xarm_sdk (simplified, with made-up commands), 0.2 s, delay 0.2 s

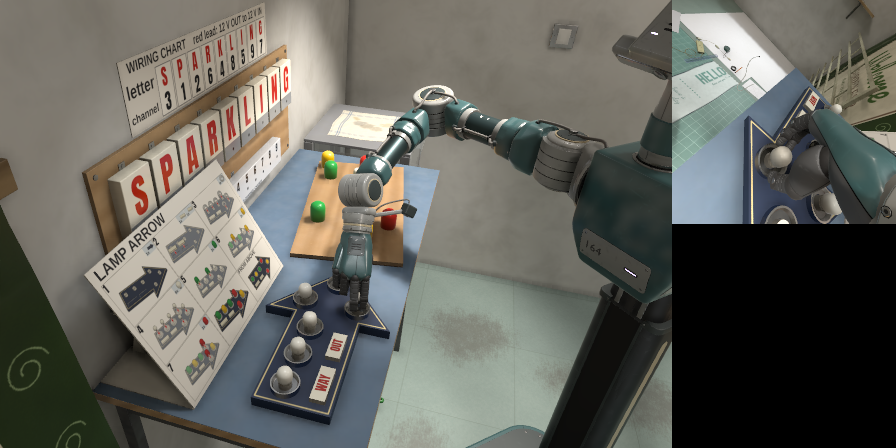R 447 -261 60, 1 -1 -100, 51 86 0, 35, tips 15 21 124, 24 72 126, 6 72 125, -10 40 66, -21 39 59. Base. Camera 840 417 758, -37 -75 -55, -90 43 3
arm.set_servo_cartesian([446.7, -260.7, 60.5, -180.0, 0.6, 149.0])
arm.set_gripper_position(313)
arm.move_thumb(15.2, 21.5, 124.3)
arm.move_index(23.6, 71.6, 125.5)
arm.move_middle(6.3, 72.0, 125.0)
arm.move_ring(-9.8, 40.3, 66.0)
arm.move_little(-21.5, 39.3, 59.1)
base.move(0.0, 0.0, 0.0)

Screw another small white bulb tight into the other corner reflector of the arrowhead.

arm.set_servo_cartesian([447.7, -259.8, 61.1, -179.7, 0.5, 195.3])
arm.set_gripper_position(316)
arm.move_thumb(15.2, 20.9, 124.5)
arm.move_index(23.5, 71.3, 125.5)
arm.move_middle(5.8, 72.0, 124.9)
arm.move_ring(-9.9, 40.2, 66.0)
arm.move_little(-20.8, 39.4, 58.6)
